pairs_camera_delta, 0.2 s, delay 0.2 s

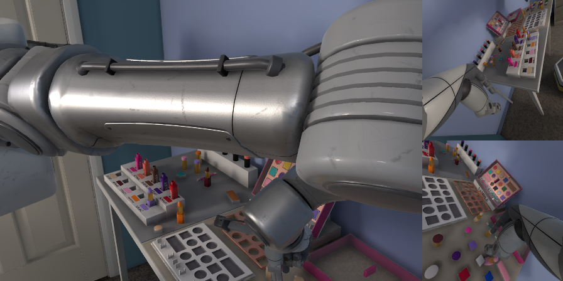R 132 250 702, 3 92 40, 47 -36 80, 16, tips 15 28 134, 16 74 135, 7 47 80, -11 43 71. L -397 -71 1344, 2 92 39, -98 -5 19, 14, tips 15 -29 135, 17 -73 135, 7 -47 80, -11 -43 71. Camera 614, -3 -92 -39

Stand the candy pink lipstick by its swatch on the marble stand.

R: position x=+37 y=+31 z=-35 rotation rx=-0.3 ry=+2.2 rz=+1.3 grip=-1 thumb thumb_x=+0 thumb_y=+0 thumb_z=+0 index index_x=+1 index_y=+0 index_z=+0 middle middle_x=+0 middle_y=+0 middle_z=+0 ring ring_x=+0 ring_y=+0 ring_z=+0 | L: position x=+0 y=+0 z=+0 thumb thumb_x=+0 thumb_y=+0 thumb_z=+0 index index_x=-1 index_y=+0 index_z=-1 middle middle_x=+0 middle_y=+0 middle_z=+0 ring ring_x=+0 ring_y=+0 ring_z=+0
